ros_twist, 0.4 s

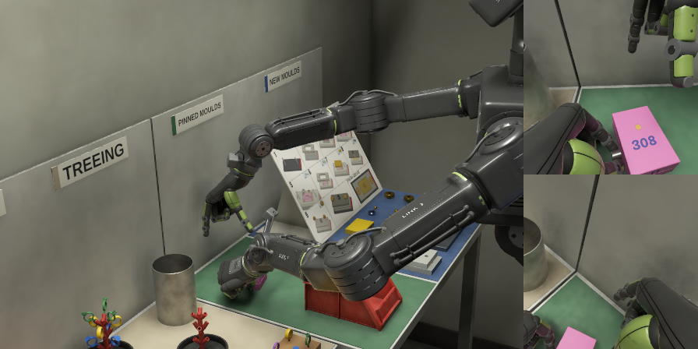R 646 -9 121, -20 21 -96, 97 -6 -22, 70, tips 15 -11 123, 15 105 124, 7 44 74, -10 40 66, -22 39 60. L 590 55 14, -3 -53 -85, -100 -5 6, 2, tips 16 -35 125, 16 -58 125, 7 -45 63, -10 -43 56, -22 -41 51. Base. Camera 125 1388 847, 27 -89 -37, -96 -28 -4

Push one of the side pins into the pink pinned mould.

right_twist: {linear: {x: 0.000, y: 0.000, z: 0.000}, angular: {x: 0.00, y: 0.00, z: 0.00}}
right_gripper: {position: 0.071}
right_thumb: {thumb_x: 0.000, thumb_y: 0.000, thumb_z: 0.000}
right_index: {index_x: 0.000, index_y: 0.000, index_z: 0.000}
right_middle: {middle_x: 0.000, middle_y: 0.000, middle_z: 0.000}
right_ring: {ring_x: 0.000, ring_y: 0.000, ring_z: 0.000}
right_little: {little_x: 0.000, little_y: 0.000, little_z: 0.000}
left_twist: {linear: {x: 0.000, y: 0.000, z: 0.000}, angular: {x: 0.00, y: 0.00, z: 0.00}}
left_gripper: {position: 0.020}
left_thumb: {thumb_x: -0.001, thumb_y: 0.031, thumb_z: 0.000}
left_index: {index_x: -0.002, index_y: -0.034, index_z: 0.001}
left_middle: {middle_x: 0.000, middle_y: 0.002, middle_z: 0.015}
left_ring: {ring_x: 0.000, ring_y: 0.006, ring_z: 0.013}
left_little: {little_x: 0.000, little_y: 0.004, little_z: 0.012}
cmd_vel: {linear: {x: 0.000, y: 0.000}, angular: {z: 0.000}}
